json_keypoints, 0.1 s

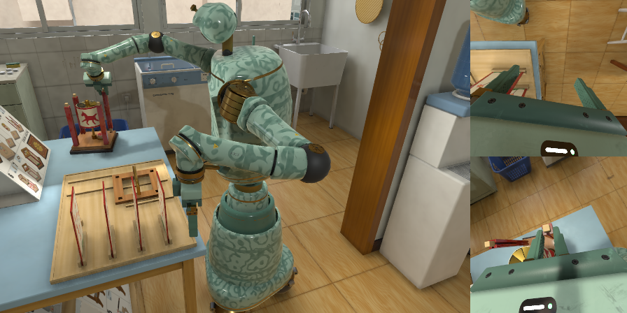R 636 -390 245, 2 -60 -80, -100 -3 0, 19. L 239 486 176, 1 -1 -100, 0 100 -1, 110. Base. Camera 228 1153 717, -13 -87 -48, -99 13 2
{"right": {"points": [633.1, -318.0, 340.9, 655.3, -389.3, 244.9, 616.4, -390.6, 244.7]}, "left": {"points": [238.4, 487.3, 295.6, 239.3, 551.1, 175.0, 239.2, 421.1, 176.2]}, "base": [0.0, 0.0, 0.000]}

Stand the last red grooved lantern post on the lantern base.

{"right": {"points": [634.3, -313.8, 340.3, 647.1, -385.5, 244.4, 627.2, -386.1, 244.3]}, "left": {"points": [238.4, 487.5, 295.4, 239.4, 551.4, 174.8, 239.3, 421.4, 176.1]}, "base": [0.2, 0.1, 0.000]}
